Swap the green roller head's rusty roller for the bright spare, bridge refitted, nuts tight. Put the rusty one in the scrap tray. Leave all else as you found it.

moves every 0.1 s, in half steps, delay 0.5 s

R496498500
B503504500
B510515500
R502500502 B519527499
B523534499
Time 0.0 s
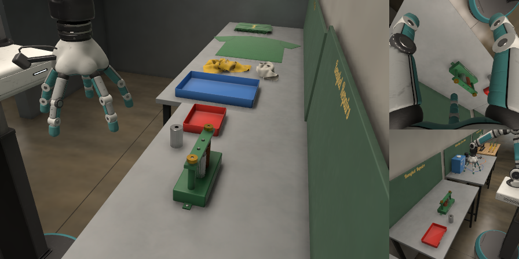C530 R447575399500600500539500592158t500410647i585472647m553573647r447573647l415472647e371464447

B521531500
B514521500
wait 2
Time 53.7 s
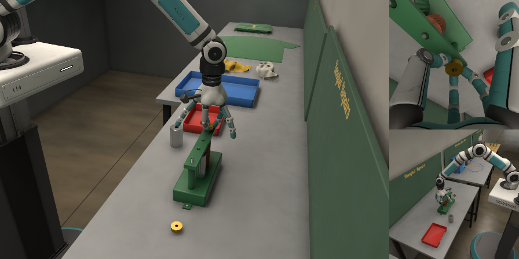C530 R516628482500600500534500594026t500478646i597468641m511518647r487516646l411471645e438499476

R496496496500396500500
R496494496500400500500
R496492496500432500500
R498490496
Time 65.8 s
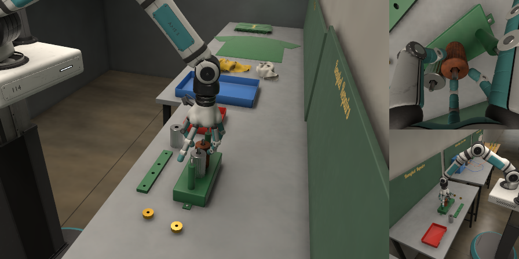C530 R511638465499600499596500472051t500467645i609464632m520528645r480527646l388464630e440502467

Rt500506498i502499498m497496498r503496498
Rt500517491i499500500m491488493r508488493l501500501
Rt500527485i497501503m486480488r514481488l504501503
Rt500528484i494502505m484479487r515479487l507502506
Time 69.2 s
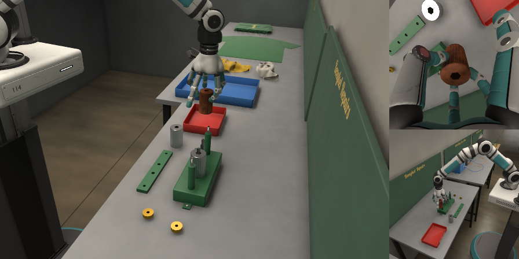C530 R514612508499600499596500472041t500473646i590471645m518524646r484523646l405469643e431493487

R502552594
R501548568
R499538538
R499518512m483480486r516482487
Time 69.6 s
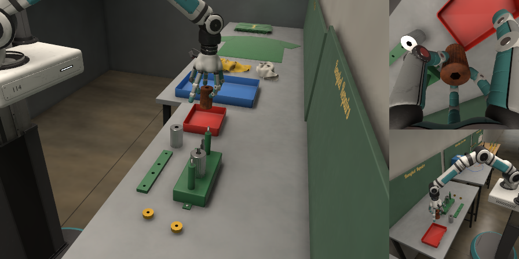C530 R515620534499600499596500472041t500473646i590471645m518524646r484523646l405469643e435504500

hold
hold
R496490498
R496494500
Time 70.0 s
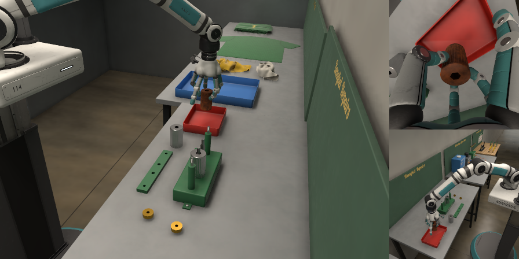C530 R516633554499600499596500472041t500473646i590471645m518524646r484523646l405469643e438520511

R496512500
R496532498
R496546496
R496546496
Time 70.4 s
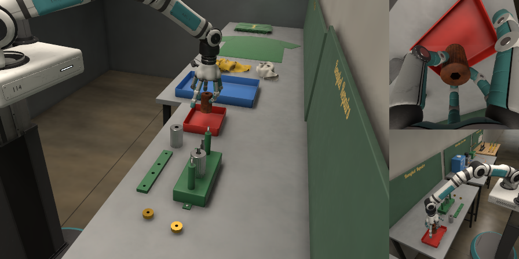C530 R517636556500600499596500472041t500473646i590471645m518525646r484523646l405469643e439523512

R496534498
R496524498t500521488m487483490r514485490
Rt500508496m495493497r505494497
Rt500499500m500500501r500501500
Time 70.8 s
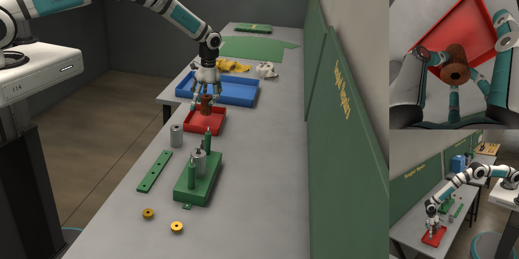C530 R516639556500600499596500472041t500473646i590471645m518525646r484523646l405469643e439526512

Rm500501500
Rr500501500
Rt500500499m500501499
Rt500498500m501502500r499502500
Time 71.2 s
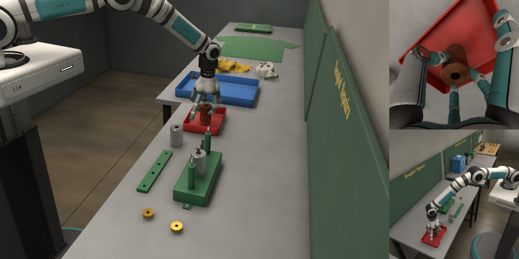C530 R516650556500600499596500472041t500473646i590471645m518525646r484523646l405469643e441533513

Rt500493500i507498497m504505500r496506500l495498497
R496496498t500490500i514495492m505507500r494508500l490497493
Rt500493500i516495490m503505500r495506500
R498488500i513496491m501502500l489497491
R498470500i510497492r499501500l489497491
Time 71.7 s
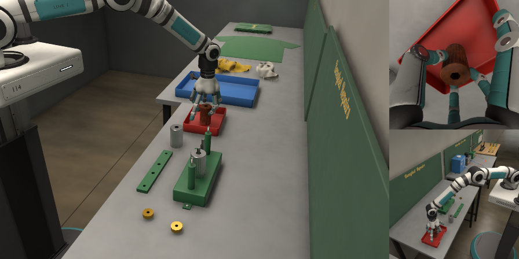C530 R516650556500600500596500472046t500470646i590471645m519527647r482524647l405469643e441533513

R496452498
R492444493500496500500i504499496l494498494
R485448481500492500500
R471458458500488500500l498499498
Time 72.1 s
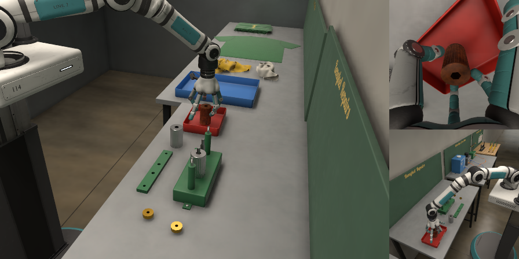C530 R516650556500600499596500472063t500461646i604466637m523532647r477531647l398467639e441532513

R456470433500482500500l498499498
R446480414500478500500
R438488404500476500500l498499498
R434496401500474502500l497499497
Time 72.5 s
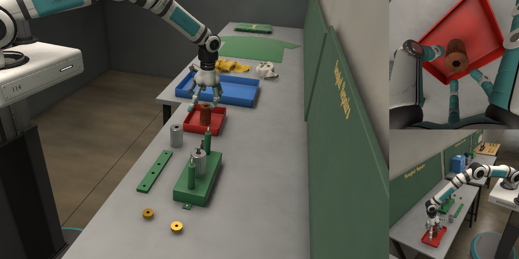C530 R516641555500600500597500475063t500461646i611464630m523532647r477532647l389464631e440526512

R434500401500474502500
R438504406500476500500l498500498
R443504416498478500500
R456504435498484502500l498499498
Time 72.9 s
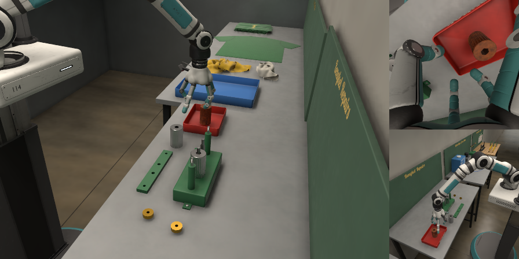C530 R506635539501600500599499488063t500461646i612464629m523532647r477532647l390464631e436509506

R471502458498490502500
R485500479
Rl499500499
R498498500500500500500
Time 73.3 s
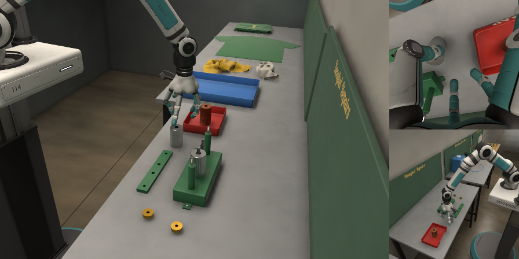C530 R493636519500600501600500507063t500461646i612464629m523532647r477532647l389464631e431496496

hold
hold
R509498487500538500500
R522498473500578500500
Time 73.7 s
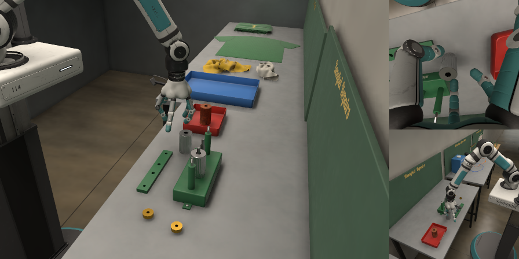C530 R488637511500600500599500514063t500461646i612464629m523532647r477532647l387463629e430492492

R526498468500592500500
R526498470500594498500
R526498472500592498500
R524496474500584500500
R513498483500552500500
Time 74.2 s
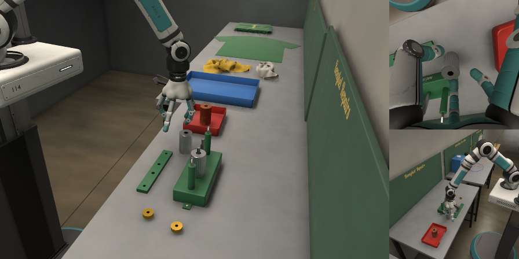C530 R490637509500600500600500495063t500461646i612464629m523532647r477532647l387463629e430493491

hold
hold
hold
hold
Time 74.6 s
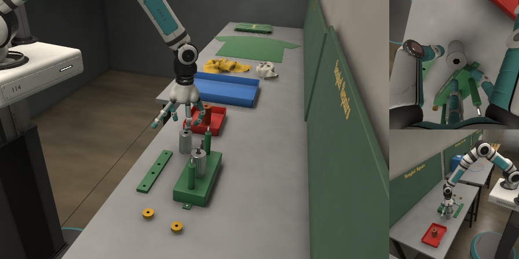C530 R496637503500600500573500432063t500461646i612464629m523532647r477532647l387463629e433495487

R496514498500502500500
R496534496t500501500m499498500r501498500
R496550498m499499500r501499500
R498554498t500506498i499500501m496495498r504495498l502500502
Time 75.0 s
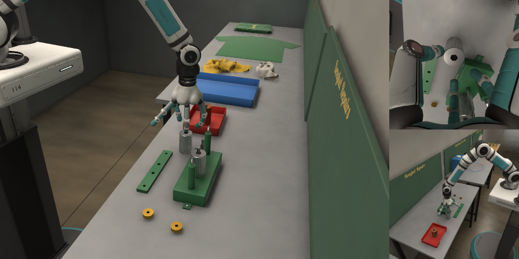C530 R497637502500600500562500422063t500461646i612464629m523532647r477532647l387463629e434495486

R498544500500502498500t500501500i501500500m499499500r501499500l501500500
R498530498
R496514498500500500500t500506498i498501502m496495498r504495498l501501501
Rt500500501i500499500m500499500r500499500l498499498
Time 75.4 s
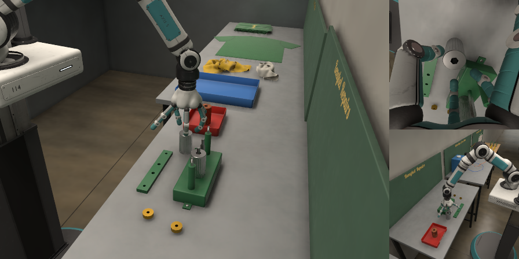C530 R497642501499600500561500421062t500461646i612464629m523532647r477531647l387463629e435498487

Rt500501500m499499500r501499500
Rt500506499i497501503m497495499r503495499l499499499
Rt500501501i500501500m500499501r501499501l497499497
Rt500502501i500500499m498498501r502498501
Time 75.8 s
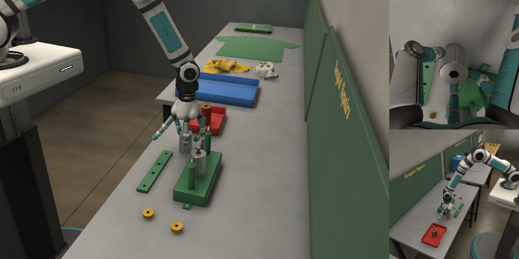C530 R497651501500600500561500421057t500463646i613464629m521530646r479529646l390464632e440504488

Rt500497501m499498501r501498501
Rm498497500r502497500
Rm497496500r503496500
Rt500499500m500500499r503496500
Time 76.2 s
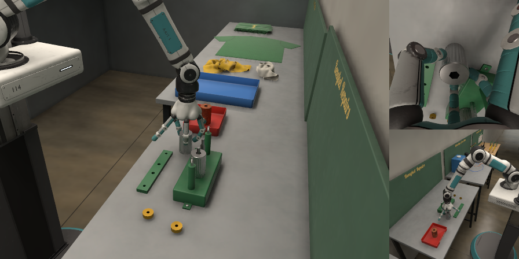C530 R497651501500600500561500421047t500468645i612464630m519526645r482525645l390464632e440505488

Rt500505499m497497499r502497499
Rt500516494i502500499m492489494r508490494l500501500
Rt500525488i499501501m486481489r513482488l503501503
Rt500526485i496502504m485479486r515480486l506502505
Rt500526486i494502505m484478487l506502505
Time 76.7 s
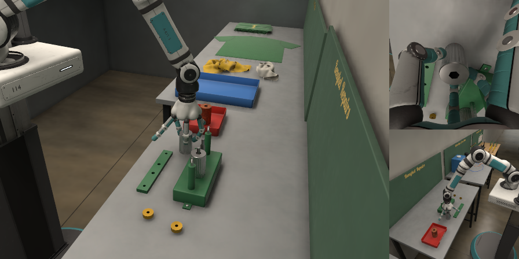C530 R497651501500600500561500421046t500465647i609465633m518524647r483523647l390464631e440505487

Ri494502505l505502504
R498496500i495501504m485479487l505501503
Rr516481487l503501502
Ri497501502l503501502
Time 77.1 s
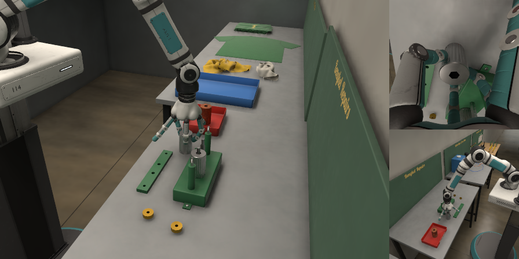C530 R497651501499600500561500421041t500470645i608465633m517523646r484521646l392465634e440505488

R500492500l505502503
R500488500
R498476500i498500501
R498458498500496500500m484479486l503501502
R498430496500488500500i498501501l504501502
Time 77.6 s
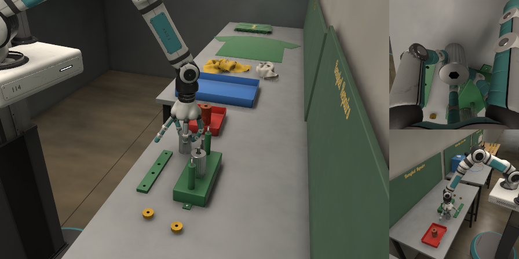C530 R497651501500600500561500421040t500470645i601467639m516523646r484521646l400467639e440505488

R501404490500478500500i498501501r516482487l503501501
R505380480500472498500i497501501
R510374467500468500500i497501502l502501501
R517380451500466500500i496501502l503501501
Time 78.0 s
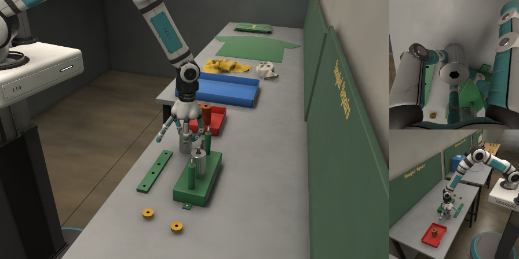C530 R497650501499600500561500421040t500470645i599468641m516523646r484521646l404469642e439504488

R524392433500468500500
R532412418500468500500
R534432404500468502500
R535462402500470502500t500525487i498501501r517482487
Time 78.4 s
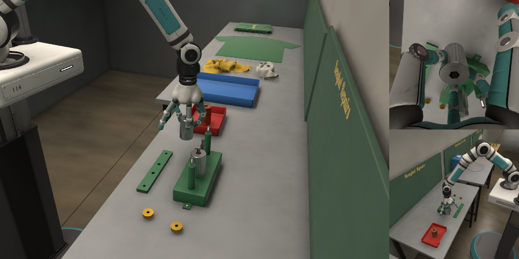C530 R498632499500600500572500430040t500470645i596469642m516523646r484521646l408470644e431492485

R534490410500472500500
R522514435500478498500
R510522465498486498500
R501514486498492500500
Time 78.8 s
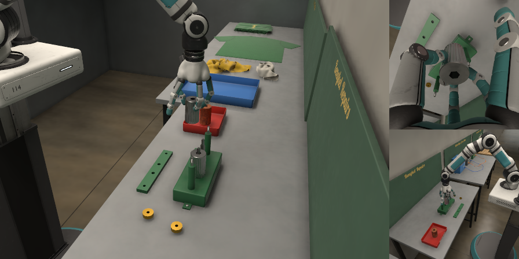C530 R503610485500600500587500451040t500470645i592470644m516523646r484521646l411471645e424483476

R498500498
hold
R496492500
R496496498
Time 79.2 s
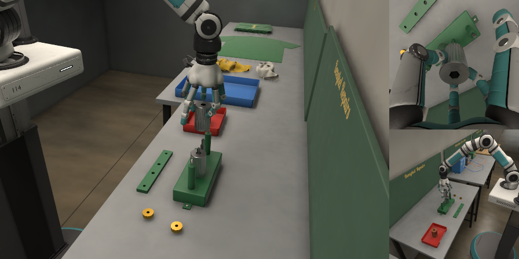C530 R510607468500600500595501468040t500470645i590471645m516523646r484521646l411471645e427486468

R498510498
R500522498
R498526498
R498522498
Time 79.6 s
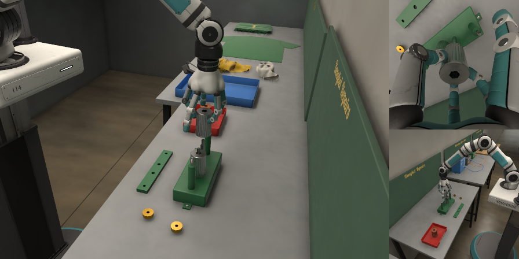C530 R511611465499600499596500473040t500470645i590471645m516523646r485521646l411471645e429488468

R496520500
R496518500
hold
R498496498i499500500m483478485r517483488
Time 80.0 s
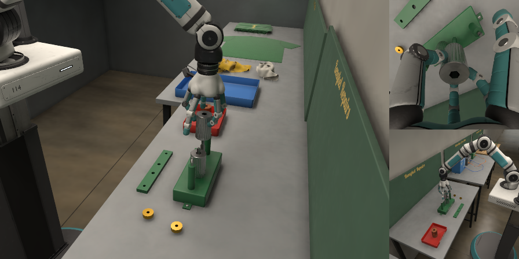C530 R511614465499600499596500473040t500470645i590471645m517523646r485521646l411471645e430489468

R496492498
hold
hold
hold
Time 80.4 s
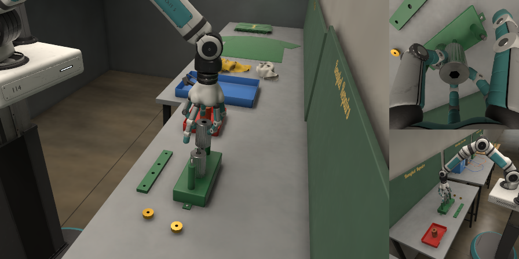C530 R511621465499600499596500473040t500470645i590471645m517523646r485521646l411471645e433492468

R498512500
R496532500
R496546500
R496548498
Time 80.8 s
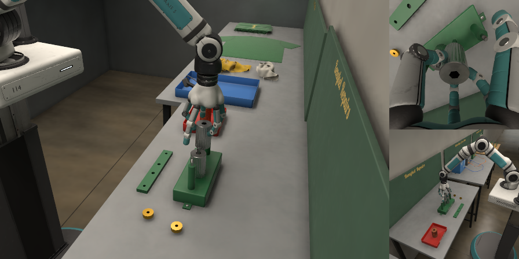C530 R511621465500600499596500473040t500470645i589471645m517523646r485521646l411471645e433493468

R496548498
R494542498
R496528500
R496518500t500519491m486483489r513487491
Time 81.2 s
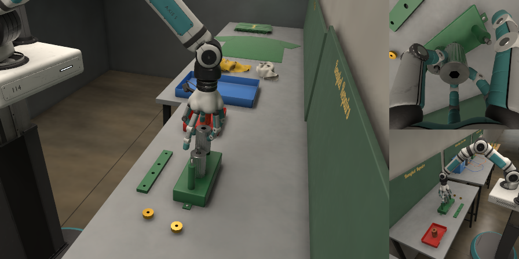C530 R512627465499600499596500473040t500470645i589471645m517523646r485521646l411471645e435495468

Rt500507497m495494497r504495497
R496494498t500499500m500500501r499500500
Rm500501500
Rr500501500
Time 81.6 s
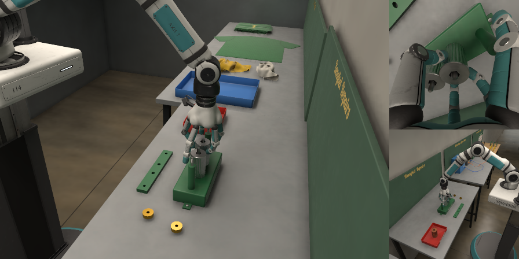C530 R511638465499600499596500473040t500470645i589471645m517523646r485521646l411471645e440501467

Rt500500499m500500499r500501500
Rt500497500i502500499m501502500r498503500l498499499
Rt500492500i509497495m504506499r495507499l491497495
Rt500497501i513496493m502503500r497504500l488496493
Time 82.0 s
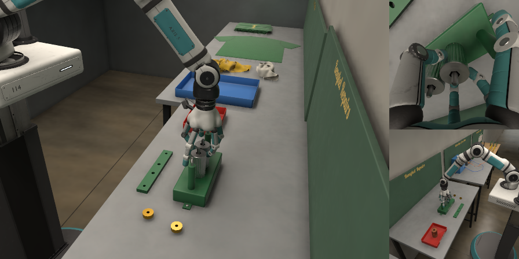C530 R511640465500600499596500473043t500469646i589471645m518524647r484522647l411471645e441503467

Rt500498501i513496492m502502500r497504500l487496492
R498494500i512496492l489497493
R498478500t500501500i511496492l491497494
R496456500i508497493l493498495
R492438499l493498495
R486432501i504499497l495498496
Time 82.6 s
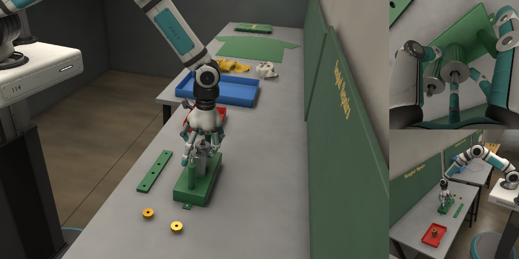C530 R511640464500600500596500473055t500462646i596469641m521529646r480527646l404469641e441503467

R468444502i502499498
R443464506i504499496
R417490509
R397516511
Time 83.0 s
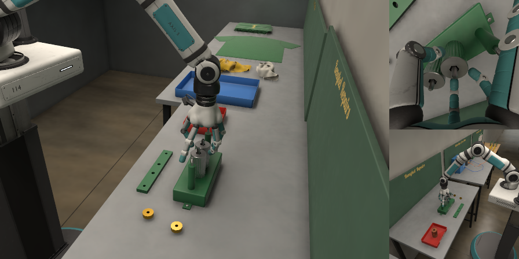C530 R511635465500600499596500473056t500463646i610464632m521529647r479529646l392465633e439500467

R393542511500502500500
R401562509
R417578509
R435586506
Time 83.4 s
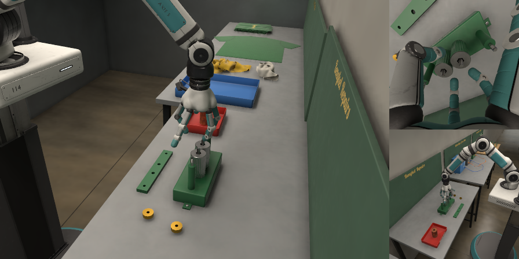C530 R505624465500600500596500473056t500464646i611464631m521529647r479529646l388463630e431490468

R460576503
R480558501
R492530499
R496508500
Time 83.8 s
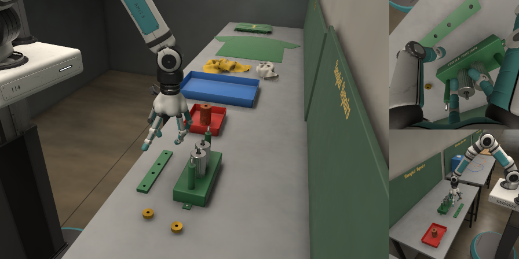C530 R483632468500600499596500472056t500464646i613463629m521529647r479529646l388464630e426485469

hold
hold
hold
R500498498
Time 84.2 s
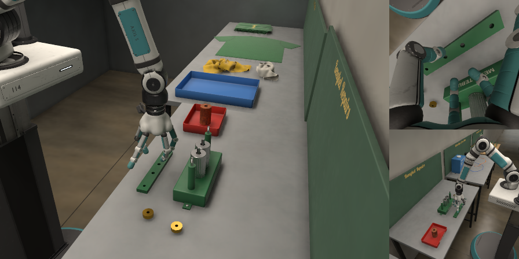C530 R474649469500600499596500472056t500464646i613463629m521529647r479529646l388464630e433493470

R498504498
R498520498
R498536498t500502500m498498500r501498500
R498550500t500505500m497496500r503496500
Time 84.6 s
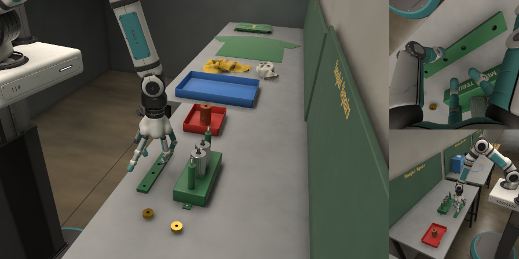C530 R473650469500600499596500472056t500464646i613463629m521529647r479529646l388464630e434494470

R498550500m497496500
R498538500t500501500m499499500r500499500
R496524498t500507498i497501503m496494498r504494498l501500501
Rt500502500i500500501m499499500r501499500l499500499
